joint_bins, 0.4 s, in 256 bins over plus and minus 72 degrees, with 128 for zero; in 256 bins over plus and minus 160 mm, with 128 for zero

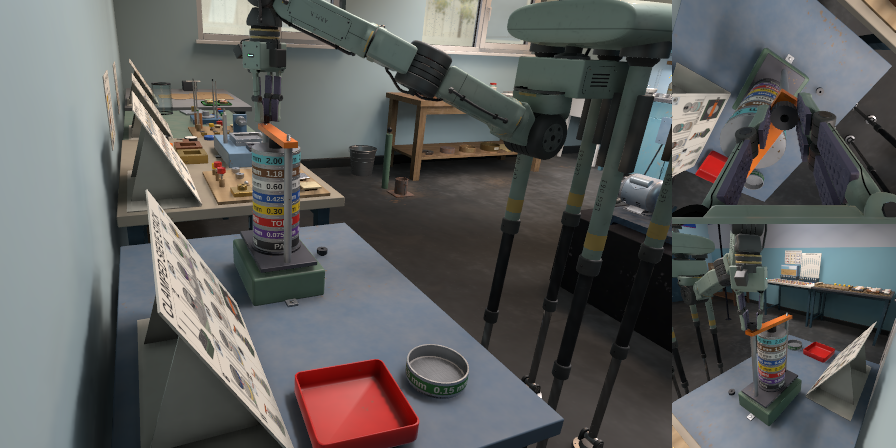R joints -5 113 84 35 81 111 24, 858 -157 368, 0 0 -100, -84 -55 0, 26. Torso joints 617. Base. Camera 1114 874 525, -36 -86 -37, -93 37 5

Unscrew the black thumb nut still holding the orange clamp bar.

128 129 130 128 125 127 43 51 128 128 128 128
